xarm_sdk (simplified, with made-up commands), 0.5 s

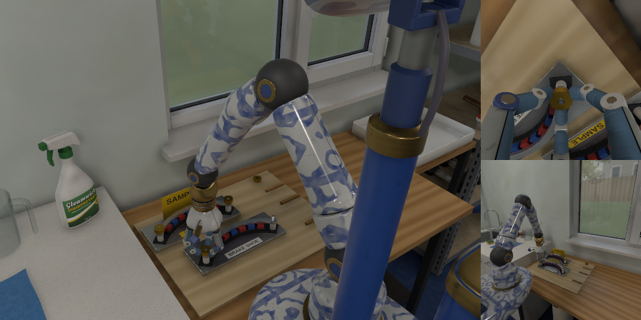R 447 100 77, 0 0 -100, 96 26 0, 23, tips 0 -19 146, 17 10 146, -17 10 146. Base. Camera -281 491 905, 69 -47 -55, -56 -83 1
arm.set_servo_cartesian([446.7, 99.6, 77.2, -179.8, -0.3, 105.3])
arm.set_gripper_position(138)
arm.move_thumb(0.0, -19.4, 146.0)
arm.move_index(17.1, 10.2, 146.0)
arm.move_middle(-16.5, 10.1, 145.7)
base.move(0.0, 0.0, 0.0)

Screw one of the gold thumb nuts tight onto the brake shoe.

arm.set_servo_cartesian([446.6, 99.9, 77.1, -179.7, 0.0, 38.7])
arm.set_gripper_position(51)
arm.move_thumb(0.0, -2.3, 137.5)
arm.move_index(-3.0, -1.6, 134.1)
arm.move_middle(2.4, -3.8, 133.8)
base.move(-0.2, 0.0, 0.0)
